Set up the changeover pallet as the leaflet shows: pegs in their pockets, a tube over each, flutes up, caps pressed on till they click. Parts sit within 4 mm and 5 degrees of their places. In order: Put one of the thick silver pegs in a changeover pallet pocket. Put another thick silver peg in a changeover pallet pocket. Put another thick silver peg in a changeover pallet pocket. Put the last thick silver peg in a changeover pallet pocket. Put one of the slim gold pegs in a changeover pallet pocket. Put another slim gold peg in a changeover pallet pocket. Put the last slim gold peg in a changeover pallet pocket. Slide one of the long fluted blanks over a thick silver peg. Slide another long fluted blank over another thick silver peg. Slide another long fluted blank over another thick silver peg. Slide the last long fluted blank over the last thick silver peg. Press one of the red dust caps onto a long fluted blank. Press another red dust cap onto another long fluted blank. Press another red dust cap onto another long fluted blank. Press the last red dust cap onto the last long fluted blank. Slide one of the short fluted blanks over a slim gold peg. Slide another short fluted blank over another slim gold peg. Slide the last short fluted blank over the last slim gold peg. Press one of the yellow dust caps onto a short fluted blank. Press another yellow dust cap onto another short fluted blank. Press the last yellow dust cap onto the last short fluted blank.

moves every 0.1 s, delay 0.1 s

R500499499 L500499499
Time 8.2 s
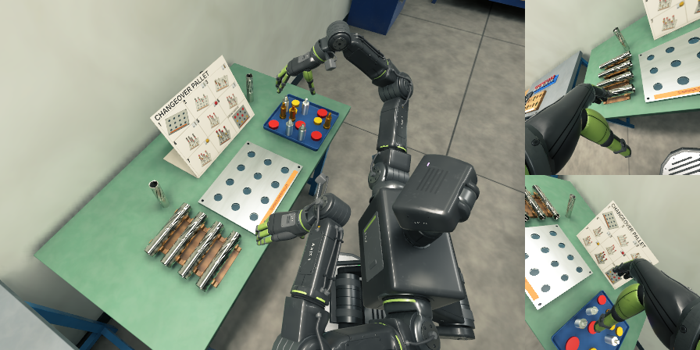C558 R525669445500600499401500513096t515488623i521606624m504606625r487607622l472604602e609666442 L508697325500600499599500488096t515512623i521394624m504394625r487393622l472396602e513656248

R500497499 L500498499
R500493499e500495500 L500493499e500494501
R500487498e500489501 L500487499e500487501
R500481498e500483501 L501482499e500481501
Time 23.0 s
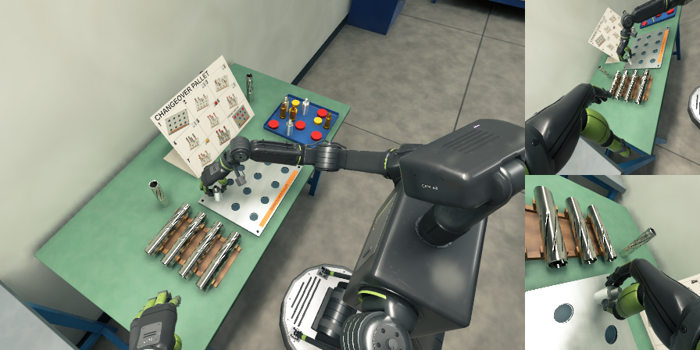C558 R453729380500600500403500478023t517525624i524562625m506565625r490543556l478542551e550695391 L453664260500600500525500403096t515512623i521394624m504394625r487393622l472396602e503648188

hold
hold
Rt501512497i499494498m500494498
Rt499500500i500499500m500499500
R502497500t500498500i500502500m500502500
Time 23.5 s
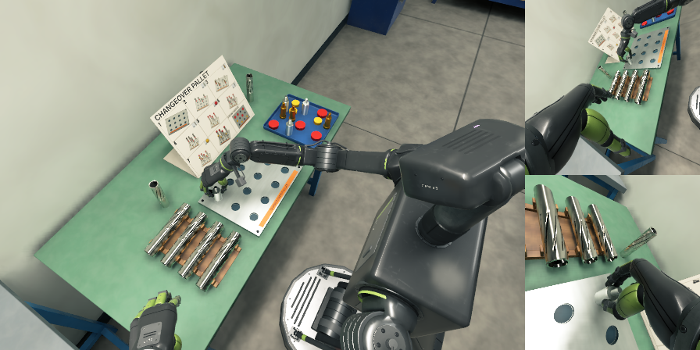C558 R452730380499600500403499478025t516524624i525563625m506565625r490543556l478542551e550695391 L453664260500600500525500403096t515512623i521394624m504394625r487393622l472396602e503648188

Rt500497500i500504500m500504500
Rt500491500i500514500m500511500r500499502l500499501
R501499501m500512500r500498504l501498505
Rt499496500i499509500m500508500r500499503l500499503
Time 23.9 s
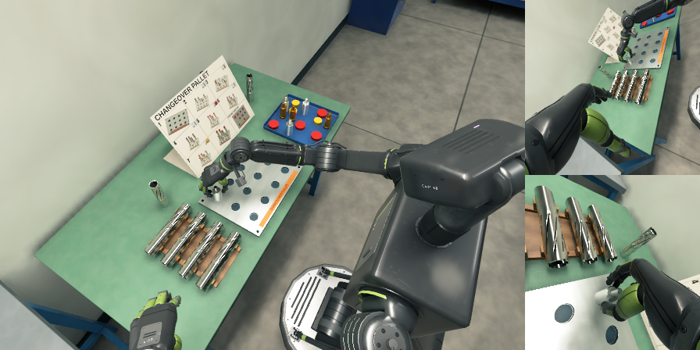C558 R453729380499600500403499478043t516516624i525574626m506575625r490542558l478541553e550695391 L453664260500600500526500403096t515512623i521394624m504394625r487393622l472396602e503648188

Rt499502500i499501500m500501500r500499506l501498505
R502491501t499501500i499501500m500501500l501499504
R503478501m500501500r500499505
R507467507500501500500m500501500r500500502
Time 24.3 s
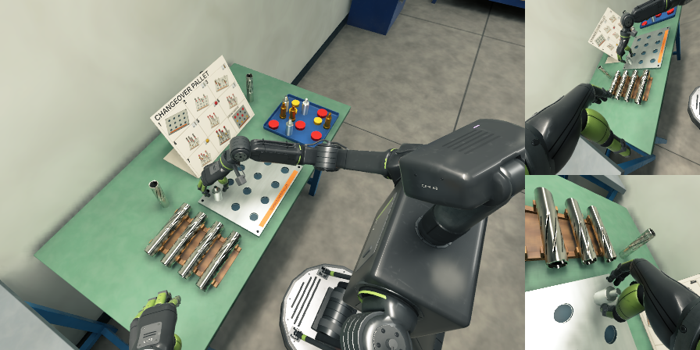C558 R453725380499600500403499477046t515517624i524577626m506578625r490540564l479539558e550694392 L453664260500600500526500403096t515512623i521394624m504394625r487393622l472396602e503648188

R514462515500503500500r500500502l500500501
R522467525500505500500
R529480534500507500500l500500501
R534492538500508499500
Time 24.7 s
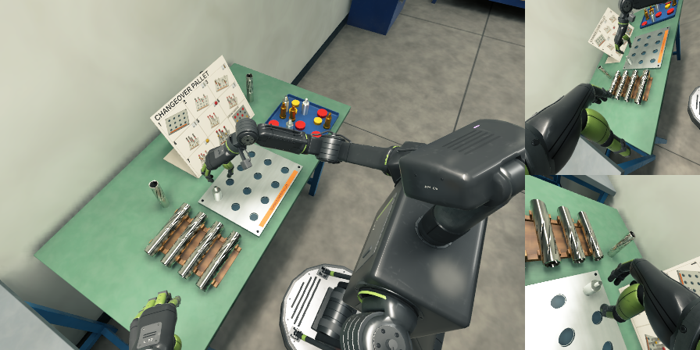C558 R461712391499600501401499485046t515516624i524577626m506578625r490540566l479539559e556692400 L453664260500600500525500403096t515512623i521394624m504394625r487393622l472396602e503648188

R535497539499508499500
R534499539500508500500
R534499539500508500500
R535499539500508499500
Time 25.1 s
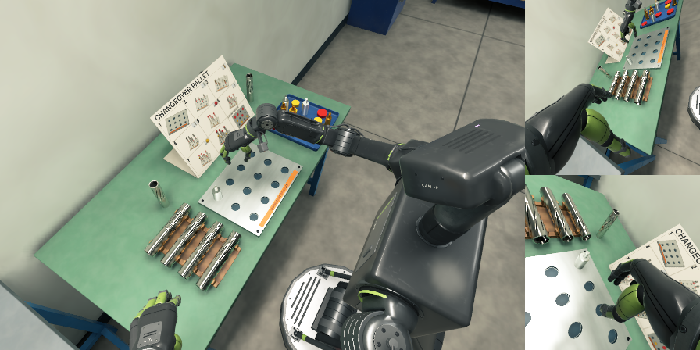C558 R476712408499600500400499497047t515516624i524577626m506578625r490540566l479539560e570694408 L453664260500600500525500403096t515512623i521394624m504394625r487393622l472396602e503648188

R535499539500508499500
R534500539500508500500
R534499539500508500500
R534499539500508500500e531493512
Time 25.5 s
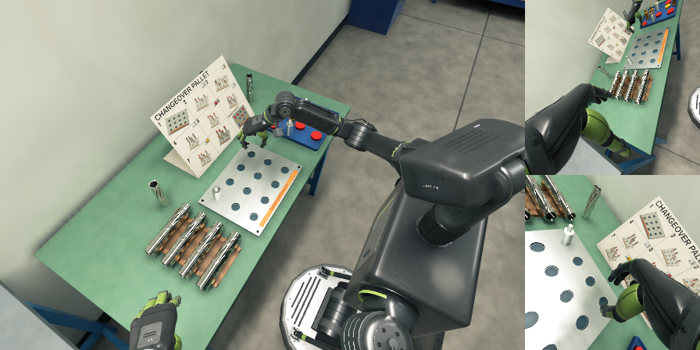C558 R491712425499600500400499510047t515516624i524577626m506578625r490540566l479539560e584693414 L453664260500600500526500403096t515512623i521394624m504394625r487393622l472396602e503648188

R534499539500508500500
R535500539500508499500
R535500539500508499500
R534499539500508500500
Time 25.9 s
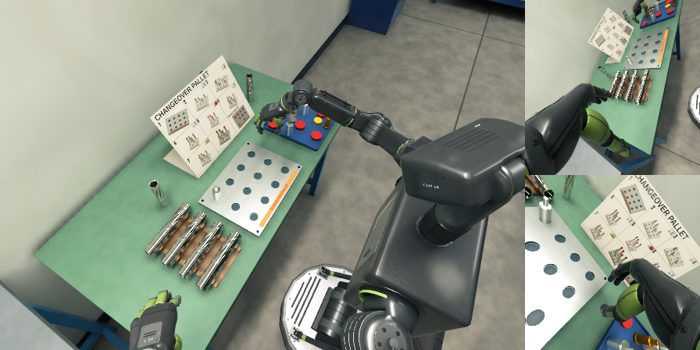C558 R506712442500600500402500522047t515516624i524577626m506578625r490540566l479539560e598690418 L453664260500600500525500403096t515512623i521394624m504394625r487393622l472396602e503648188

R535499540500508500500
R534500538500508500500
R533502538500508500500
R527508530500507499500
